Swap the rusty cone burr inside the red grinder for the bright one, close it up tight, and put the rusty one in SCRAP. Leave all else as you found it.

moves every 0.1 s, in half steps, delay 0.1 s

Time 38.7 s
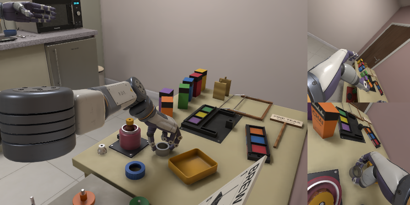C525 R509613410500600500596499527039t515519624i524573626m506573625r490543555l478542551e459545325 L396523492593517469467506406096t515512623i521394624m504394625r487393622l472396602e308593483

Rt500495500i500505500m500505500
Rt500492500i500509500m500509500r500498504l501498504
Rt500495500i500506500m500506500l500499503
Rr500498507l501498506
R500498500r500500504l500499503
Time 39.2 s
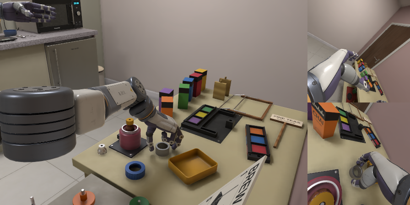C525 R509613410500600500596500527055t515511624i524582626m506582625r490541559l478541554e459545325 L396523492593517469467506406096t515512623i521394624m504394625r487393622l472396602e308593483

Rr500500502l500500503
Rr500500502l500500502
hold
R500496500500506500500r500500502
R500490500500516500500r500500502l501500501
R500476500500526500500
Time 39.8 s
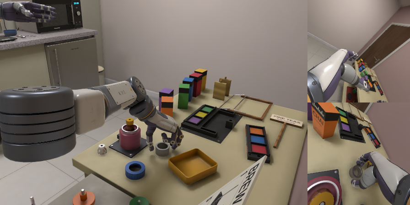C525 R509613410500600500597500526056t515511624i524582626m506582625r490541564l478540558e459545325 L396523492593517469467506406096t515512623i521394624m504394625r487393622l472396602e308593483

R500460500500536500500r500499501l501500501
R500440500500542500500t500511500i500490500m500490500r500499501
R498422502500546500500t500507500i500497500m500496500r500499500
R486410506500546500500t500503500i500497500m500496500e501462536
R464406511500546500500t500504500i500495500m500496500e499454540
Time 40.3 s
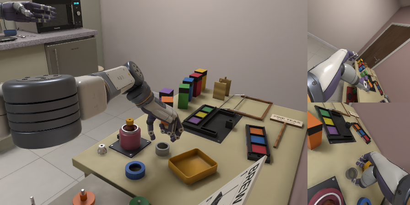C525 R509602410500600501600500498043t515518624i524576626m506575626r490540566l479539559e460542330 L396523492593517469467506406096t515512623i521394624m504394625r487393622l472396602e308593483

R440422521498546500500
R415450528498546502500
R407480532498544502500t501508499i499495499m500495499
R411498530498544502500t500501500i500500499m500499500
R426514525500544500500i500501500
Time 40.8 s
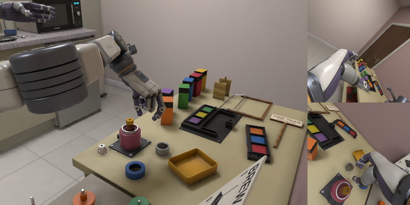C525 R494587415500600501592500462033t515523624i524570625m506571625r490540566l479539559e460533341 L395523492593517469467506406096t515512623i521394624m504394625r487393622l472396602e307593483

R442528519500546500500m500502500e497496562
R462536511500544500500e497502552
R484538506498538502500
R496534502500530502500t500506500i500495500m500495500
R500524500500518502500m500495500
